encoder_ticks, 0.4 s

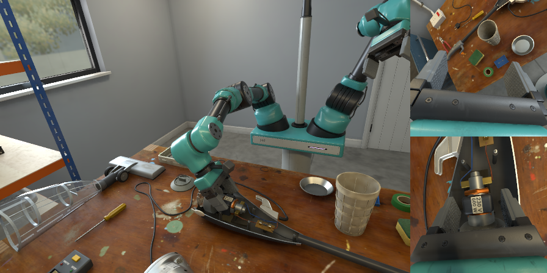R joints -10 72 28 15 81 98, 835 -52 83, -6 56 -82, 100 2 -6, 68. L joints -12 -6 122 -45 23 166, 525 298 409, 75 -11 -66, -56 -64 -53, 94. Camera 1312 214 540, -76 -50 -41, -51 85 -11
1935,2871,2369,2216,2964,3164,68,1913,1976,3441,1536,2308,3936,94

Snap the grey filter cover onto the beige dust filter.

1926,2769,2511,2140,2859,3186,65,1913,1976,3441,1536,2308,3935,94
